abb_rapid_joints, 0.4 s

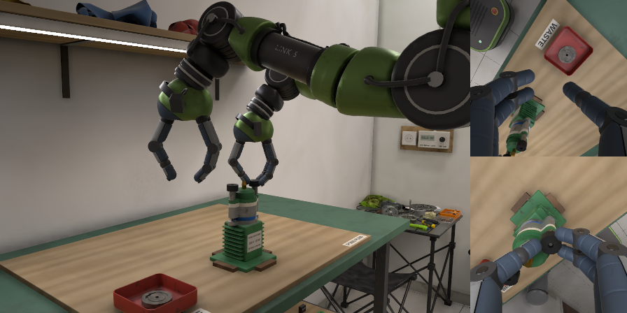R joints -15 24 71 25 -64 138, 641 -33 196, 0 -1 -100, -62 -78 1, 16, tips 0 -17 144, 12 16 146, -12 16 146. L joints -2 9 102 -22 -77 -147, 569 244 254, 0 0 -100, 84 54 0, 32, tips 0 25 145, 12 -24 147, -12 -24 147. Torso joints 834. Base. Camera 60 715 366, 64 -76 -12, -76 -65 0
T_ROB_R: MoveAbsJ [-14.6,24.2,70.8,25.1,-63.8,138.1], vmax, fine, tool0;
T_ROB_R: g_MoveTo 15.7;
T_ROB_R: Set_thumb [0.0,-16.7,143.6];
T_ROB_R: Set_index [11.5,15.7,145.6];
T_ROB_R: Set_middle [-11.5,16.5,146.1];
T_ROB_L: MoveAbsJ [-2.1,8.7,102.3,-22.0,-77.4,-147.2], vmax, fine, tool0;
T_ROB_L: g_MoveTo 32.5;
T_ROB_L: Set_thumb [0.0,25.5,145.1];
T_ROB_L: Set_index [11.5,-24.2,146.5];
T_ROB_L: Set_middle [-11.5,-24.0,146.7];
Set_torso [833.8];
Set_base [0.0,0.0,0.0];

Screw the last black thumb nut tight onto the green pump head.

T_ROB_R: MoveAbsJ [-11.8,32.5,60.3,39.2,-87.9,97.1], vmax, fine, tool0;
T_ROB_R: g_MoveTo 28.4;
T_ROB_R: Set_thumb [0.0,-22.9,144.4];
T_ROB_R: Set_index [11.5,22.9,146.5];
T_ROB_R: Set_middle [-11.5,24.2,146.4];
T_ROB_L: g_MoveTo 32.2;
T_ROB_L: Set_thumb [0.0,25.5,145.0];
T_ROB_L: Set_index [11.5,-24.0,146.8];
T_ROB_L: Set_middle [-11.5,-23.6,146.8];
Set_base [0.1,0.0,0.0];
